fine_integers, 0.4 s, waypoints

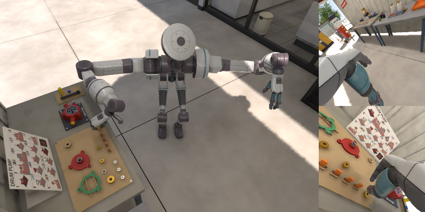R 585 -558 85, -22 -24 -94, 42 -90 13, 5, tips 21 40 153, 24 76 155, 9 55 93. L 508 568 259, 0 0 -100, -100 0 0, 119, tips 21 14 152, 30 -130 154, 6 -130 154. Base. Camera 1401 -158 1230, -66 1 -75, 2 100 0
58454,-55780,8456,28568,6016,-4056,520,2129,3976,15314,2358,7611,15492,864,5461,9326,50781,56840,25905,-22209,22212,-1,11900,2138,1353,15193,2989,-12959,15360,577,-13010,15448,0,0,0

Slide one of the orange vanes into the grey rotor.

59646,-55160,5713,28550,6049,-4170,533,2114,3988,15361,2326,7644,15496,861,5463,9266,50782,56847,25890,-22211,22214,-2,11900,2139,1353,15193,2989,-12959,15360,577,-13009,15449,5,0,0
